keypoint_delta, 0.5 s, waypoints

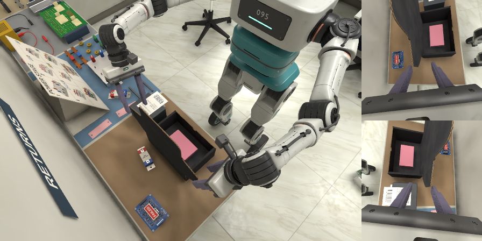R -192 705 470, 14 90 -41, -80 -14 -58, 60. L 47 706 201, -39 90 19, 67 14 73, 61. Base. Camera 888, -3 87 49, 100 4 0

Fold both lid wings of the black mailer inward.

R505522490466494476532505524 L491520504474495471527506530 B500500500
